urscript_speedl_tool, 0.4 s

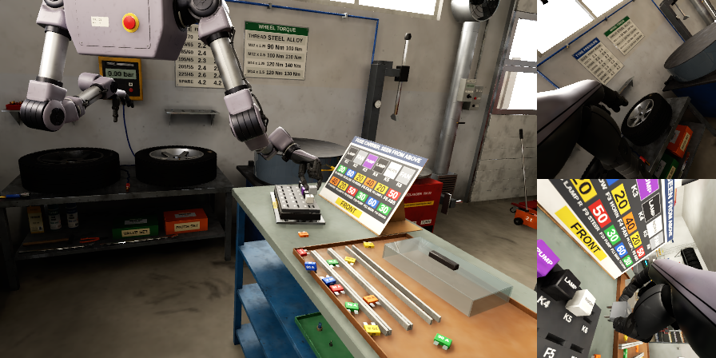R 179 383 1182, 8 79 -61, 99 -15 -7, 11, tips 16 29 124, 22 65 126, 5 45 63, -12 43 56, -28 41 51. L -630 198 1531, -1 88 48, -23 46 -85, 96, tips 15 12 123, 26 -105 124, 5 -106 125, -16 -106 122, -40 -102 103. Base. Camera 508, 2 29 96, 100 -5 0

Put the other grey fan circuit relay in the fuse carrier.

speedl(in_tool([0.035, -0.008, 0.049, 0.00, 0.00, 0.00]), a=5) # right
rq_move(255) # right
set_thumb([0.000, 0.000, 0.000]) # right
set_index([0.000, 0.000, 0.000]) # right
set_middle([0.000, 0.000, 0.000]) # right
set_ring([0.000, 0.000, 0.000]) # right
set_little([0.000, 0.000, 0.000]) # right
speedl(in_tool([0.000, 0.000, 0.000, 0.00, 0.00, 0.00]), a=5) # left
rq_move(0) # left
set_thumb([0.000, 0.000, 0.000]) # left
set_index([0.000, 0.000, 0.000]) # left
set_middle([0.000, 0.000, 0.000]) # left
set_ring([0.000, 0.000, 0.000]) # left
set_little([0.000, 0.000, 0.000]) # left
set_base([0.000, 0.000, 0.000])
